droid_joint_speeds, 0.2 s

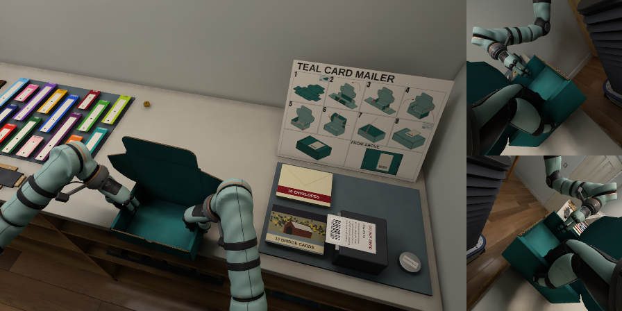R joints 39 18 -8 98 108 -131 -2, 471 -110 886, 0 0 -100, 1 100 0, 8, tips 13 28 105, 18 48 106, 4 48 106. L joints 44 29 -21 97 108 -111 -9, 474 99 886, 0 0 -100, 1 100 0, 13, tips 13 -25 104, 18 -51 105, 4 -49 106. Torso joints 238. Base. Camera 181 -302 1617, 59 19 -79, 27 -96 -2

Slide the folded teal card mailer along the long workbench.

[0.00, 0.00, 0.00, 0.00, 0.00, 0.00, 0.00, 1.00, 0.000, 0.005, 0.000, 0.000, 0.002, -0.003, 0.000, -0.022, 0.002, 0.00, 0.00, 0.00, 0.00, 0.00, 0.00, 0.00, 0.90, 0.000, -0.005, 0.000, 0.000, 0.017, 0.000, 0.000, -0.019, -0.004, 0.000, 0.000, 0.000, 0.00]
